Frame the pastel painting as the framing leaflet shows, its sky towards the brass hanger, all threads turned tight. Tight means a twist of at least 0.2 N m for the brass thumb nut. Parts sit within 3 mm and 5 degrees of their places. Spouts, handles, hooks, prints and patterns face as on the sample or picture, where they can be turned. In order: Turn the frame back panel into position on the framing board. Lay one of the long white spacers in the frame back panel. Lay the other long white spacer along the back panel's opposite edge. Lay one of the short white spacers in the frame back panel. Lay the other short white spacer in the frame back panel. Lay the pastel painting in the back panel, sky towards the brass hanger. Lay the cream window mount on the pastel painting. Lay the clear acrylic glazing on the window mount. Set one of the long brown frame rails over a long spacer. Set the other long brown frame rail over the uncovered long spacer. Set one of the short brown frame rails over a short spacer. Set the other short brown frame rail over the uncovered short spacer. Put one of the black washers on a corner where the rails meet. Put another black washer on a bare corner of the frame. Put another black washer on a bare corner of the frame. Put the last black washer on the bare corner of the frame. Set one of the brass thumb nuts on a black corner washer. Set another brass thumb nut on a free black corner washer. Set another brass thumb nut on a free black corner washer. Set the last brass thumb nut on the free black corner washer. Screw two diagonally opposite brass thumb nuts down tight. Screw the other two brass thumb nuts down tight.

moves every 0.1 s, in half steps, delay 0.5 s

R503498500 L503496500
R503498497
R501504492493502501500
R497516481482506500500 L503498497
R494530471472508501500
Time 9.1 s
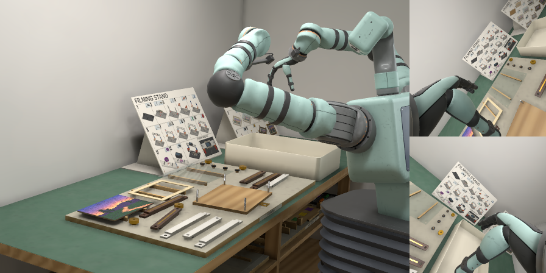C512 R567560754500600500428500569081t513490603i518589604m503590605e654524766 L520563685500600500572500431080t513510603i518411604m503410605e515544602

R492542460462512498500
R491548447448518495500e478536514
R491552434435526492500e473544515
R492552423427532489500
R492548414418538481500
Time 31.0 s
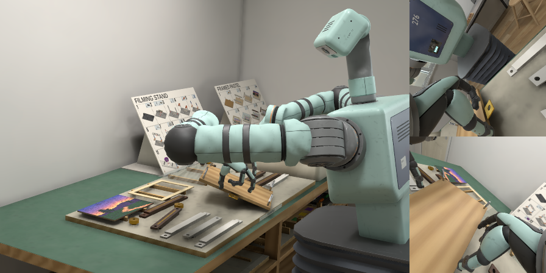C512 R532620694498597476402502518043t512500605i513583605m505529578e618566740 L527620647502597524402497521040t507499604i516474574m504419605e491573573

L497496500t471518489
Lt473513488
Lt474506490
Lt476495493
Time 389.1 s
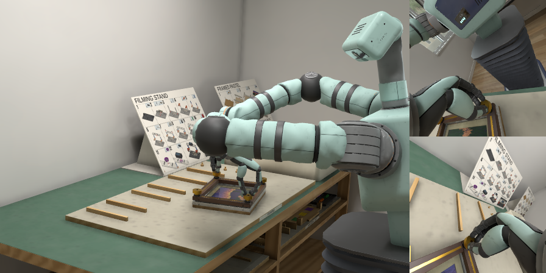C512 R514621701501600500474500597009t512529604i520550606m505550605e586553705 L535621643500600500402500483008t513471604i520450605m505451605e509567570

R501498502498416501500 L500498500503418500500e514422501
R503498500498420501500 L502498499500422500500
R502498499498420501500 L504496499499422498500e500502506
R502496499498420501500 L503496500500420500500e491538508
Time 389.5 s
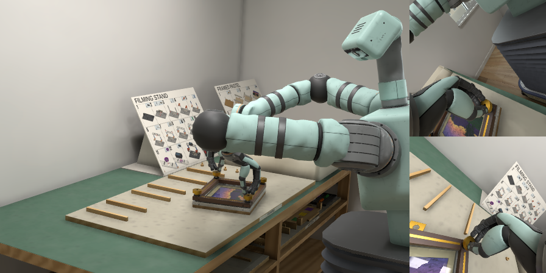C512 R514620701501600500426501567009t512529604i520551605m505550605e597555715 L535620643499600499427498432008t513471604i520450605m505451605e508561559

R500498500500412500500 L500498500503410500500
R500498500500400500500 L498496501503398500500
R503498497498394501500 L501496502501394502500
R505498496498394501500 L503498500500396503500
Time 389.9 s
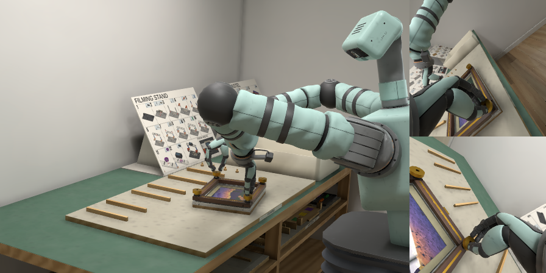C512 R514620702501600501400501507008t512529604i520550605m505550605e606560722 L535620643500600499484499401008t512471604i520450605m505451605e510546556

R502502496498428501500 L502502499500428503500
R500508494 L500506497
R502504496502532499500 L500506497498530501500e487516472
R503504497503580497500i500501501e559500544 L502504496499580498500
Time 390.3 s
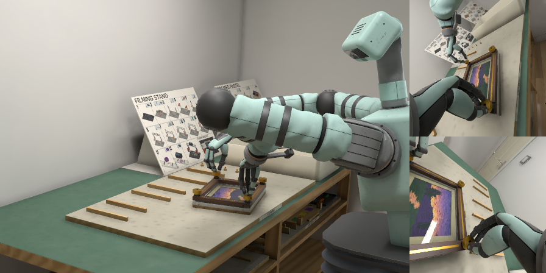C512 R514620702501600501418501443008t512529604i520550605m505550605e604570721 L535620643501600500550499413008t512471604i520450605m505451605e510550563

R502504499504602499500 L500504497499602498500
R502504499503608500500m500500501 L497504497500606500500
R502504499498600501500 L496504495500602500500e496504443
R502504499498592501500 L497504497500594500500t498503501
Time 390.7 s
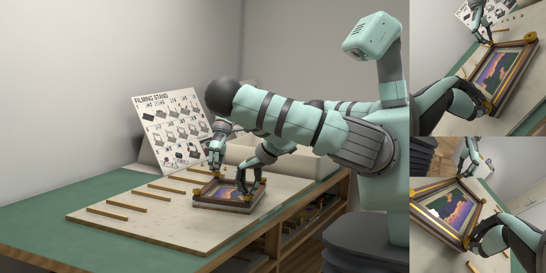C512 R514621702500600499457499410008t512528604i520549605m505549605e593575713 L535621643500600500586500449008t513471605i520450605m505451605e514546577

R502504499498586501500i500503501 L496504498500586500500m500499501
R502504499500582503500 L494504500502582499500t498504501i499502499e495528494
R502504499501580502500 L496504501502580499500t497505501
R500504497500588500500m500501500 L496504501502586499500i499503499
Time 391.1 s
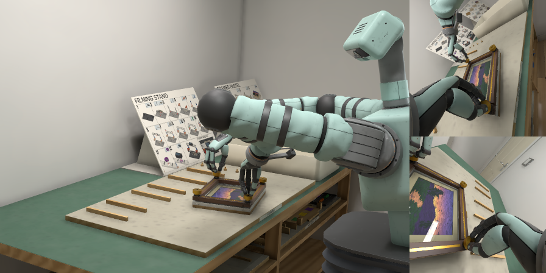C512 R514621702501600501409502458008t512529604i520548605m505550605e606570722 L535621643500600499535499406006t514469604i520449606m505451605e509552560

R502504499500598500500 L496504501502598499500t496505501m501498501
R502504499500606500500 L498504501502606499500m501497501
R502504499500608500500i500503500e424484433 L498502501502608499500
R502500499501578502500 L500498503500582497500
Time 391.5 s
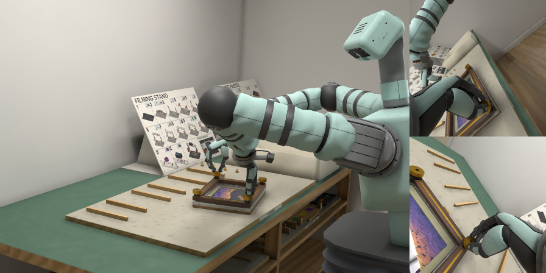C512 R514621702500600500403500523008t512529604i520549605m505549605e605562721 L535621642499600499469498405006t514469604i520449606m505451605e509551556

R502494499501534502500 L500494503502536499500i500504499
R504492499500482500500i500503501 L501490502503480500500t500501500m500497502
R504492499500430500500 L503492500501430502500t501499500
R503494497501402502500i500499500 L504494499500402500500t502498500i500501500m499500500e492470433
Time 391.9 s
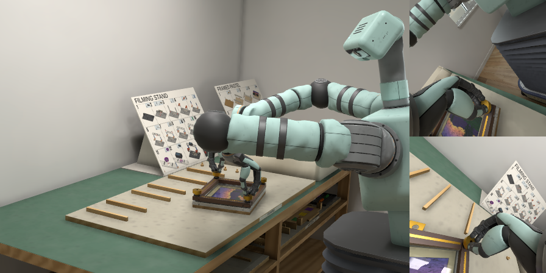C512 R514621702500600500442500581008t512529604i520549605m505550605e594559713 L535621642499600499414499448007t513470604i520449605m506452605e508564562

R504496499500394503500i500498500 L503496500500394500500t502497499i500498500m499502499
R504498499498398501500e561520543 L500498500501398502500i500498501m500502499
R503498500498408501500 L500498500503410500500
R502496499498416501500i500499500 L503496497502416499500
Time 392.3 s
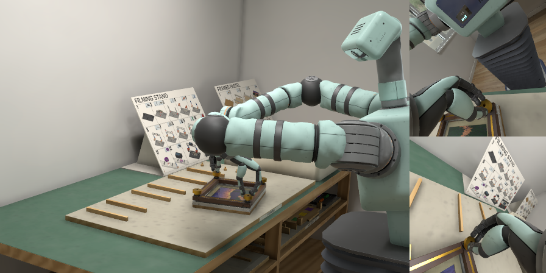C512 R514621702501600500466501594010t512529604i520551605m505550605e589556708 L534621643500600500403500474011t511474605i520451605m506449606e509566568

R502498499498418501500 L503498497500418500500e503486503
R500498500498418501500 L503498500500418500500
R500498500498414501500 L500496500503412500500
R502498499500402500500 L500494500503402500500
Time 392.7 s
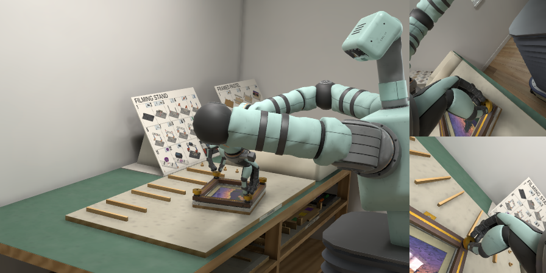C512 R514620701501600501411501545009t512529604i520551606m505550605e602560720 L534621643499600499448498415008t513471604i520451605m505450606e508555556

R502498499500394500500 L501496502501396502500
R502498499498394501500 L501498502501392502500
R503500497498414501500 L500500500501412502500
R503504495500454500500 L502504499500456503500
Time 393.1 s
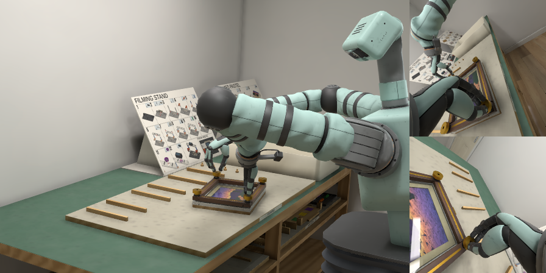C512 R514620701501600501401501484009t512529604i520550606m505550605e607565723 L535621642500600498508498400007t513471604i520451606m506450605e509550556

R503506495502508499500 L503506497498508501500
R503504497504562499500 L502504496497560500500
R502504499503596500500i501501500e567478551 L502504496499594498500e472540408
R503504500500608500500m500499500 L499504496499606498500t499502501
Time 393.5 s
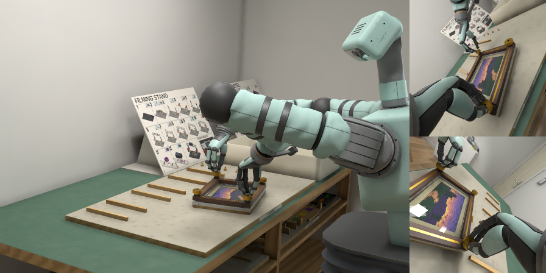C512 R514621702500600500440500420009t512529604i520550606m505550605e598575716 L535620643501600500575500434007t513471604i520451606m506450605e512547571

R503504500500604500500i501502500 L499504496499606498500i500501499
R503504497498594501500 L499506496500598500500t499502501
R503504497498588501500i500502500 L499506498502588499500m499499501
R503504497498584501500i500502501 L497504500500582500500t500499500i500502499e499506496
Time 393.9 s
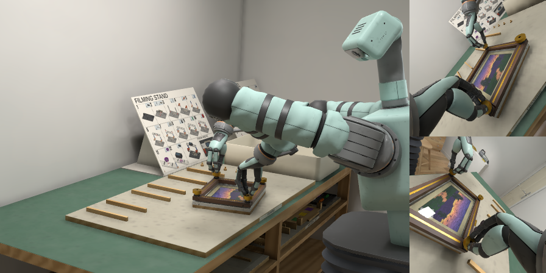C512 R514621702500600501439501420008t512529604i519548605m505550605e598575716 L535621643500600500574500433006t514470604i520450606m506451605e512548572

R503504497501582502500i500502501 L497502500500580500500i500502499e490554495
R503504497500584500500 L497502500502584499500m500497502
R502504496500594500500 L499502498502594499500i500503500
R503504497500602500500 L500502500502604499500m501496502
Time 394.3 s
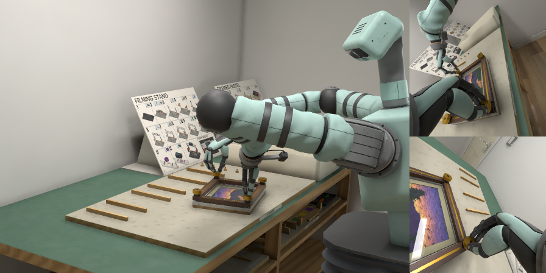C512 R514621702501600501401501485008t512528604i520549605m505550605e607564722 L535621643500600499506499400009t513472605i520449606m506451605e509551556

R503504497500606500500m500499500e428484438 L500502500500608497500i499504499
R503502497501594502500 L501500502500594497500i499504499m501495502
R502496496501554502500 L501494502502554499500m501495502
R502492496501504502500m500498500 L501490502501504502500t500499499m501494502
